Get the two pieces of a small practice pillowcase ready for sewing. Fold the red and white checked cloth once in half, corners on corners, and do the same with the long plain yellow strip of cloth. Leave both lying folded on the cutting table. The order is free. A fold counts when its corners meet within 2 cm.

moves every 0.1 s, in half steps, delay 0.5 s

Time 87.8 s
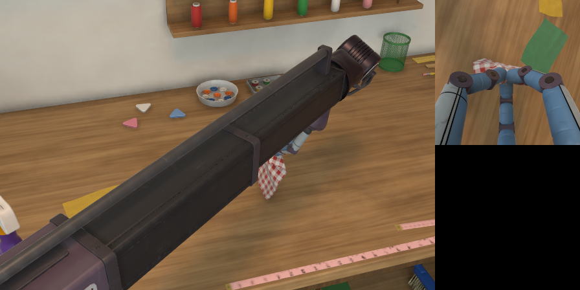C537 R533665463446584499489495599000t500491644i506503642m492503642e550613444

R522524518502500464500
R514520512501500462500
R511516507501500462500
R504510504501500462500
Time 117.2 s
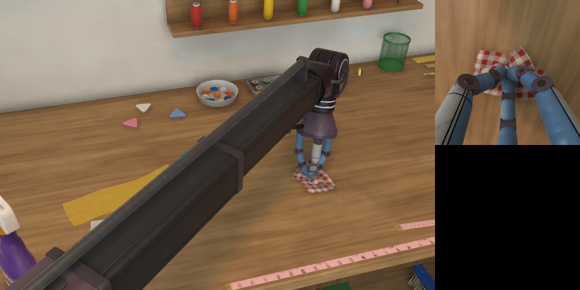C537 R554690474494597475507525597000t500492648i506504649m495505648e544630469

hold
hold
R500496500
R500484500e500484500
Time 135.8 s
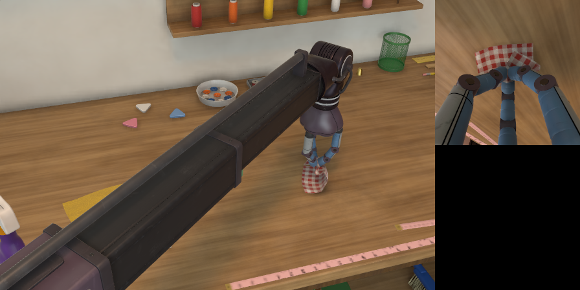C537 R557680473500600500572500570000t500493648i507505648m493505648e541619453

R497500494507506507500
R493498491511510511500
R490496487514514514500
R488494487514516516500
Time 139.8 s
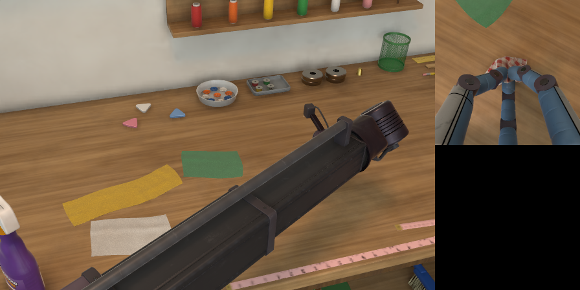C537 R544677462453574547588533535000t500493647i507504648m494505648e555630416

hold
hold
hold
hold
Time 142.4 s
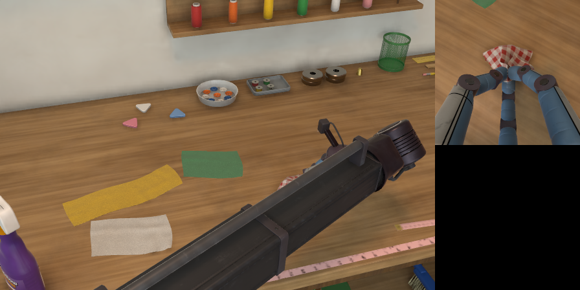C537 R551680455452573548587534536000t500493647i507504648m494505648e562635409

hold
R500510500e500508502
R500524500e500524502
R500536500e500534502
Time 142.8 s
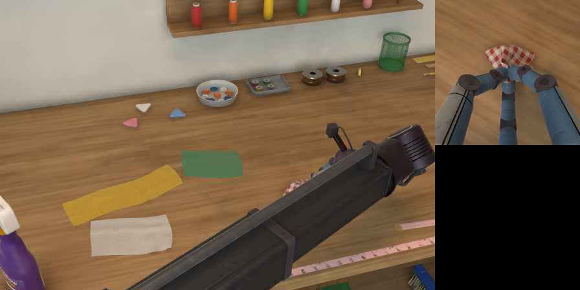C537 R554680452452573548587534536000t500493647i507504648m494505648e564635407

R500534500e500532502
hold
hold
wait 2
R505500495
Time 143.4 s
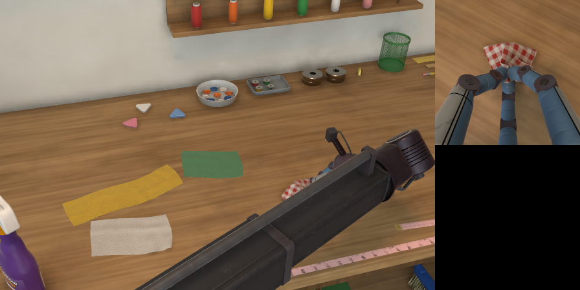C537 R554684452452573548587534536000t500493647i507504648m494505648e564639407

R511500491
R518500484
R522500479
R522500481
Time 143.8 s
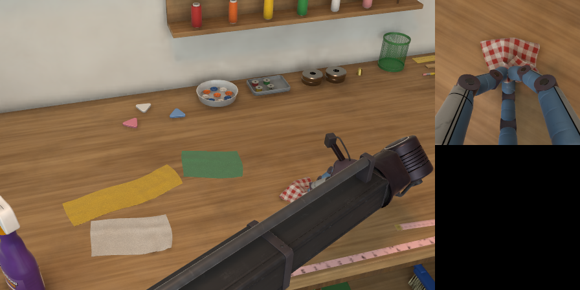C537 R554686452452573548587534536000t500493647i507504648m494505648e564641407

R516500486
R509500493
R504500496
hold
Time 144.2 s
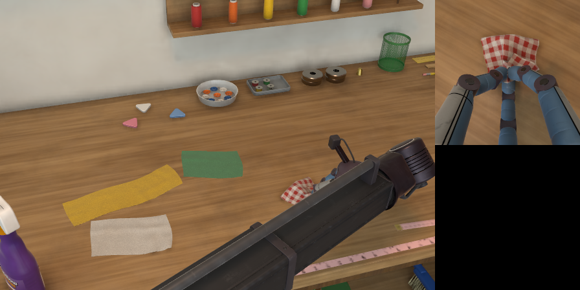C537 R556686450452573548587534536000t500493647i507504648m494505648e566641405

hold
hold
Rt500532476i463478463m538476461
Rt500521485i474485477m527483476
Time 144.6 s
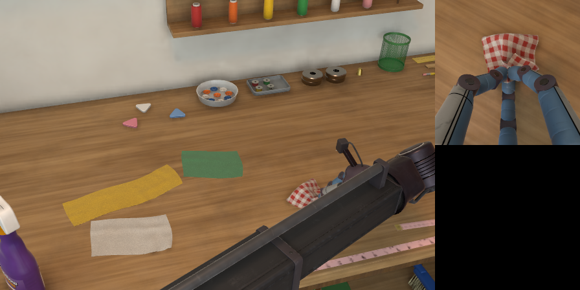C537 R559686448452573548587534536000t500493647i507504648m494505648e569641403

Rt500499496i496497493m504496493
Rt500485499i511506498m488505498
Rt500483500i513508500m485507499
Rt500485501i514509502m485508501
Rt500495501i506504501m493504501
Rt500500501m499501501
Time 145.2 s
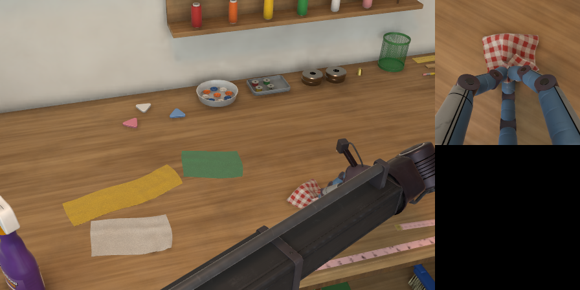C537 R559686447452573548587534536000t500493647i508504647m494505648e569641403

Rt500502500
hold
Ri499499500
hold
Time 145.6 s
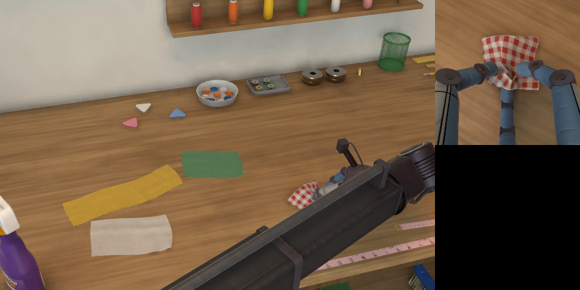C537 R559686447452573548587534536032t500475646i520512646m480511646e569641402

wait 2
R500490500e500490500
R500474500e500474500
R500454500e502458500
R500440500e504450498
R500436500e504448498
R500436500e504448498
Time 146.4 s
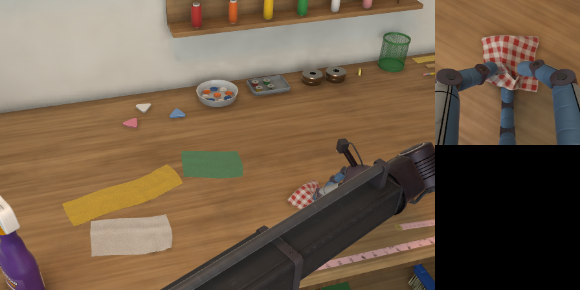C537 R559686447452573548587534536030t500477646i520511646m480512647e569641402

R500442500e502448500
R500444500e500450500
R500452500e496450504
R500468500e496462504
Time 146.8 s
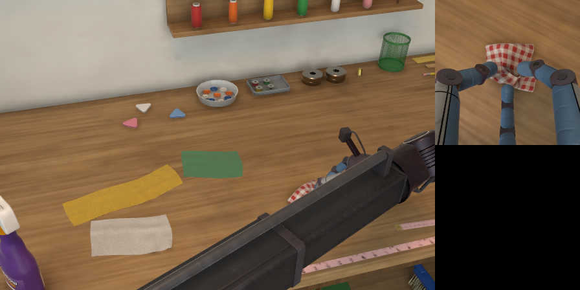C537 R559678447451572549587534536030t500477646i520511646m480512647e569635402

Re496482504
hold
hold
hold
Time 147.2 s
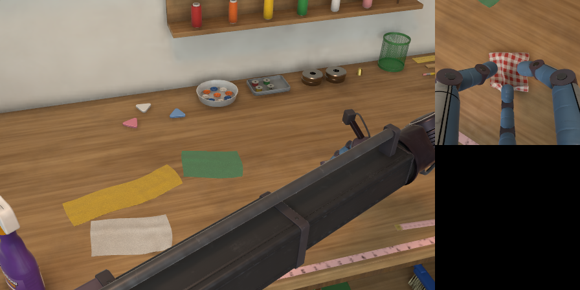C537 R559668447451572549587534536030t500477646i520511646m480512647e569625402

R496512504493500493500t500495500i504503500m496502500
R493528509484500484500t500491500i508505500m492504500
R486546514473500473500
R482556518466500464500
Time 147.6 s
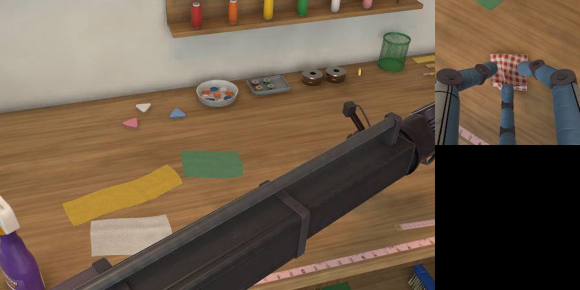C537 R559665447452573548587534536030t500477646i520511646m480512647e569620402

R480554520461500458500
R481548522459500457500
R481536522459500457500
R481526522459500457500
R480514520459500459500
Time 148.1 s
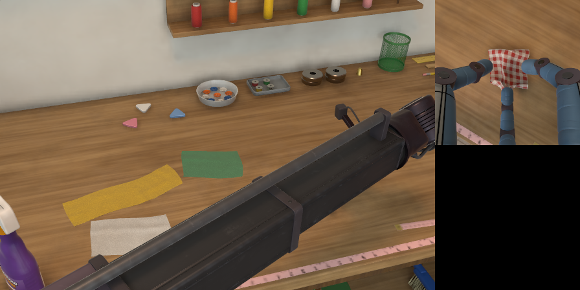C537 R558670449458581542590529533045t500469646i526515646m474515647e564620407

R478504521461500458500
R481494522461500458500
R481484522461500458500
R484478518466500464500
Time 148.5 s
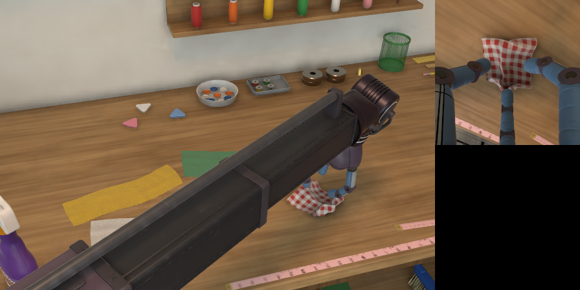C537 R555679452482597518595513527048t500468646i528516646m472516647e549620423

R488478514475500473500
R493486507486500486500
hold
hold
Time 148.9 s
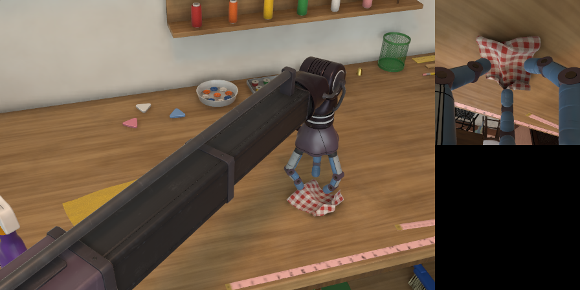C537 R552681455509599492596494526048t500468646i528516646m472516647e532620440

hold
R500500498496488504500t500505500i495497500m506497500
R502502498493474509500t500511500i491495500m510494500
R504504496490454515500t500509500i493496500m507496500
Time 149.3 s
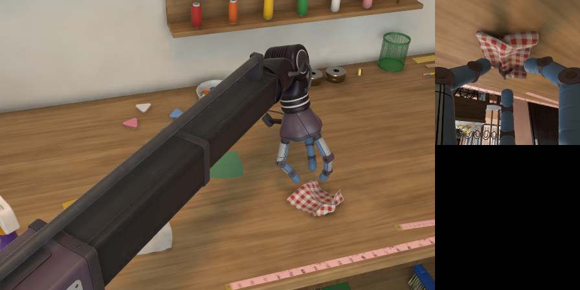C537 R551677457526593474594481529048t500468646i528516646m472516647e521620452

R504504496488440520500t500508497i489494496m511494495
R505506495486432522500t500501500i499499500m503499500
R505506495486432522500t500503499i496498498m505498498
R505506495488430522500t500513495i485491492m516491492
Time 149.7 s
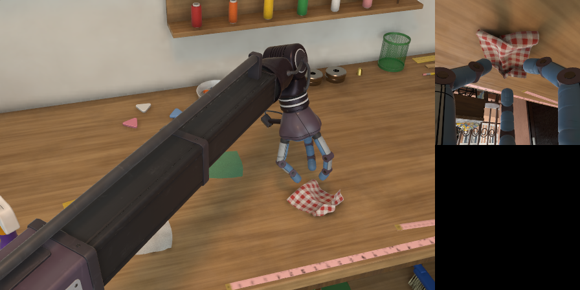C537 R551677457526593474593483533042t500471646i526515647m475514647e521620452

R505504495488430522500t500499501i501501501m499500501
R505504495488430522500t500506498i492495497m508495496
R505504495488430522500t500494504i508504505m491505505
R505504495490428519500t500496502
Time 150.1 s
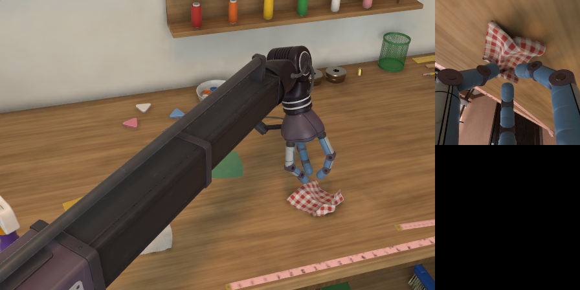C537 R551678457524594476575497566024t500479645i518510645m484509645e522620450

R503502494492428519500
R503502494492428519500
R505502495492428519500
R505504495492428517500
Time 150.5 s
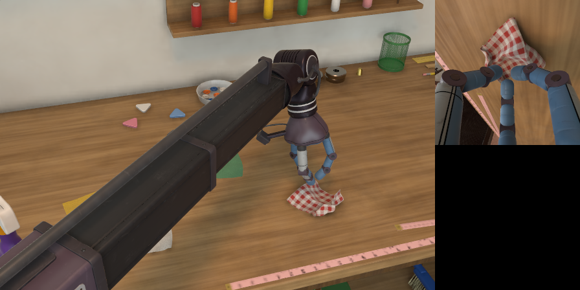C537 R552679456521596479538512592008t500486644i510506643m491505642e525620448

R505504495494428515500
R504504496494428515500
R505504495494428515500
R505504495494426515500
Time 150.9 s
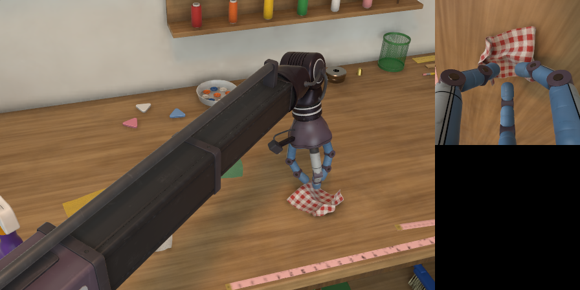C537 R553680455517597483490519598023t500480646i517509646m484509647e527620445

R505502495496426515500
R505502493498426514500
R505502493497428512500
R503502494497428512500
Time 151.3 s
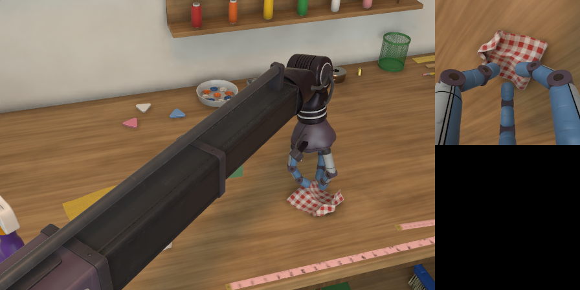C537 R553680454514598486445519582023t500480646i517510647m483510647e530620442

R504500496497426510500
R505502495499426510500
R505502495499428510500
R505502495501440508500
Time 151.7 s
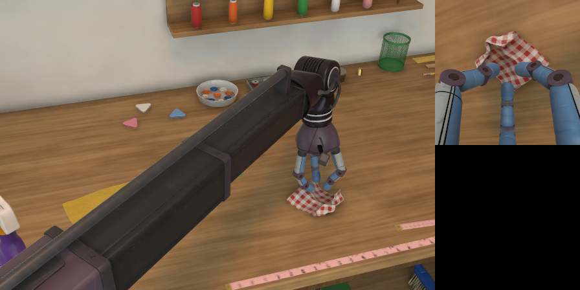C537 R554681453510599490412514546023t500480646i517510647m483510647e533620440

R504500498501454506500
R502500498500474504500
hold
hold
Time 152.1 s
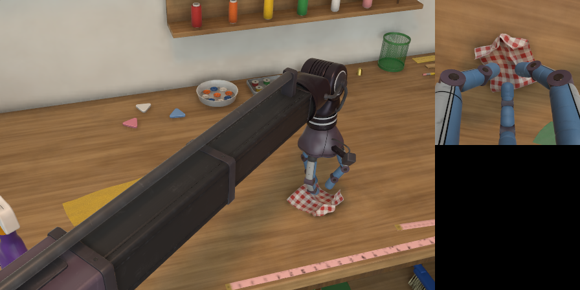C537 R555681452507599493400508501023t500480646i517510647m483510647e535620437

hold
R496498504
R495498509
R495500509
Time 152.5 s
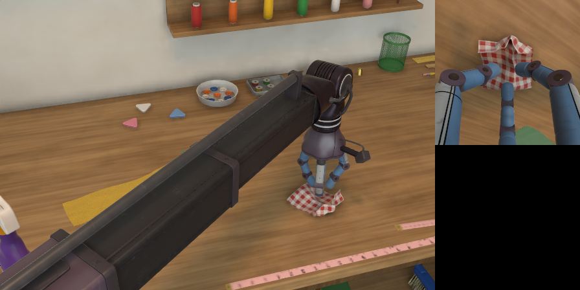C537 R556681452505600495403504474023t500480646i517510647m483510647e537620435

hold
hold
hold
hold
R500510500e500510500
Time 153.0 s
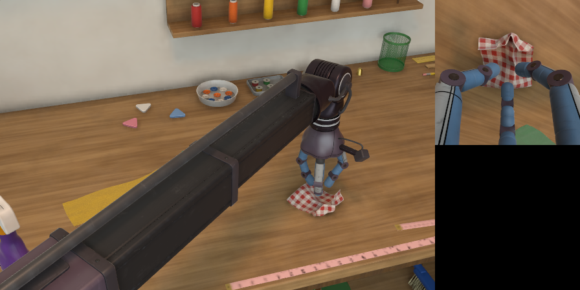C537 R555681453505600495404504474023t500480646i517510647m483510647e536620436

R500526500e500526500
R500544500e500542500
R500550500e500550500
R500546500e500546500
R500530500e500530500
hold
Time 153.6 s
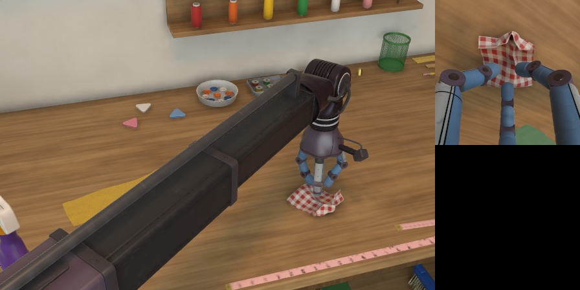C537 R555682453505600495403504474023t500480646i517510647m483510647e536620436

hold
Rm497502501
Rm497503502
Rm497503502
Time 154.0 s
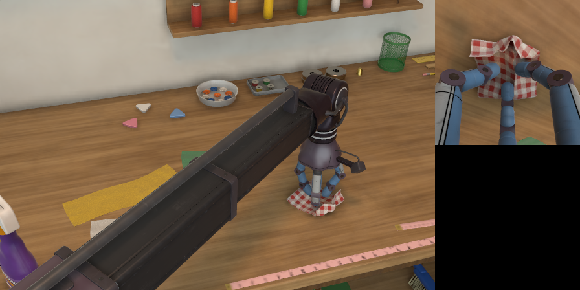C537 R555690453505600495403504474023t500480646i517510647m483510647e536629436

R502500500m497503502
Rt500496500i503502500m493505502
R504500498t500490500i508505500m486509502
R505500495t500486500i512508500m479513502
R505500495t500484500i515509500m473516501
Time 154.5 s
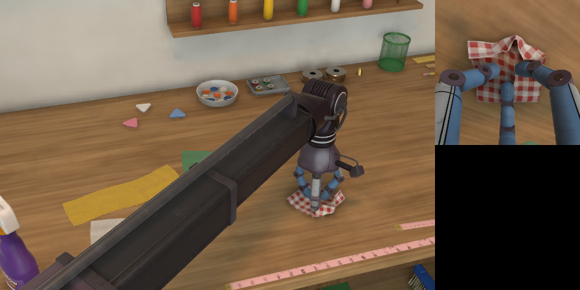C537 R555692453505600495403504474023t500480646i517510647m484509645e536630436

R504500498t500483500i516509500m469518500
R504502498t500483500i516509500m466520498
R504502498500500500500t500483500i516509500m464521496
R504502498t500485500i514508500m466520494
R504502498m474515495
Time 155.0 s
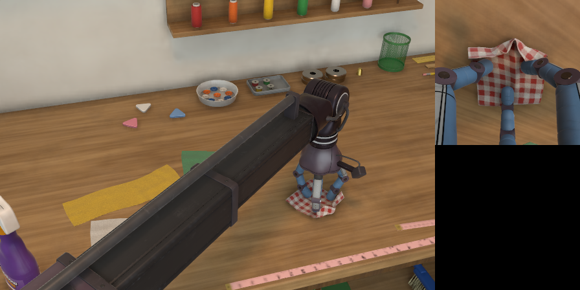C537 R556691452505600495403504474045t500468646i526515647m475514645e537630436

R506500497m493504500
R505498495500500500500i503502500m514492506
R505500495i501501500m521488507
R505500495m518489505
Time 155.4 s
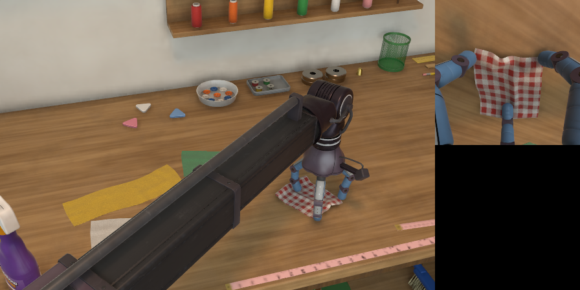C537 R556691451504600496403503474100t500446647i546526647m442534643e538630434

R507500493m518490504
R509502493m517490503
R509502493498500498500m517490503
R509502493m517490503
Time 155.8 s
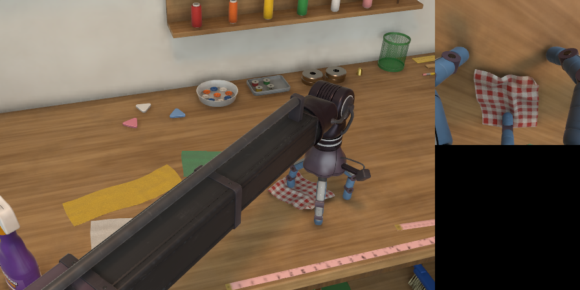C537 R557692451504600496403503474118t500440647i553530647m431540642e539630434

R509502493m516491503
R509502493m516491502
R511502493m516491502
R511502493496500496500m516491502
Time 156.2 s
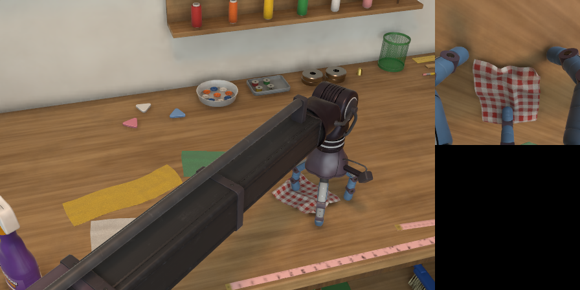C537 R558691450503600498403502474111t500439647i553531647m441534645e540630433

R511502493
R511502491
R511502491
R511502493495500495500
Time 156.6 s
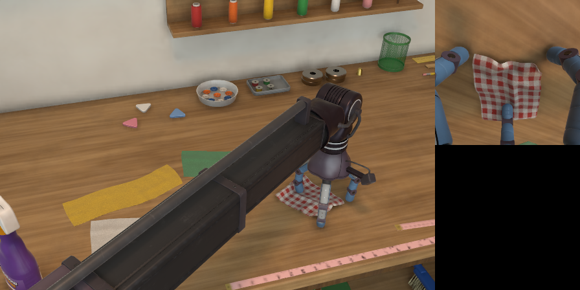C537 R558691449502600499403501474107t500439647i553531647m445531646e541630431

R509502493
R509502493m513493502
R511502493
R511502493
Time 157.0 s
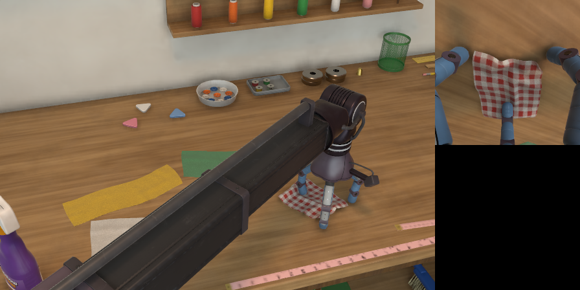C537 R560691448501600499403501474105t500439647i553531647m447530646e543630430

R511502491m513493502
R511502491496500496500
hold
hold
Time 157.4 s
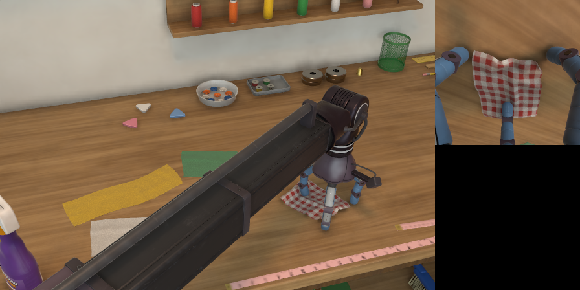C537 R560691447501600500403501474105t500439647i553531647m447530646e543630429

hold
R506500497
R506490497i501499500m513494501e493488507
R504474498m512494501e493472507
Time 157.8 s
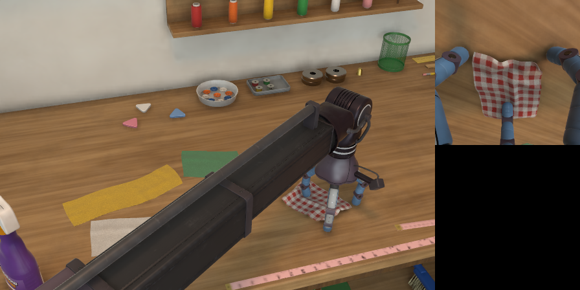C537 R561692446500600500403500474105t500439647i552531647m447530647e544630428

R502460500e491458507
R500454500m493503499e493456505
R500466500i500501500m489506499e496466502
Rm490505499
Rm494503499
